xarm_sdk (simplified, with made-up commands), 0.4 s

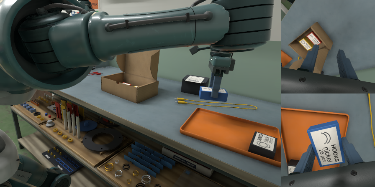R 504 -390 115, 0 0 -100, 90 43 0, 54. L 487 263 271, 1 -34 -94, 76 61 -22, 40. Base. Camera -111 -560 307, 73 59 -34, 64 -77 4
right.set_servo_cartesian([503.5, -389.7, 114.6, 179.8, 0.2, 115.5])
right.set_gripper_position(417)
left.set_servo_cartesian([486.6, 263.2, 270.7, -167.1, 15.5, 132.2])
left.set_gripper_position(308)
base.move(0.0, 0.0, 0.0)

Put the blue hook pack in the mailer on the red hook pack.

right.set_servo_cartesian([471.8, -276.7, 121.7, 179.8, -0.1, 136.0])
right.set_gripper_position(344)
left.set_servo_cartesian([486.5, 263.2, 270.8, -167.1, 15.5, 132.2])
base.move(0.0, -0.1, 0.0)
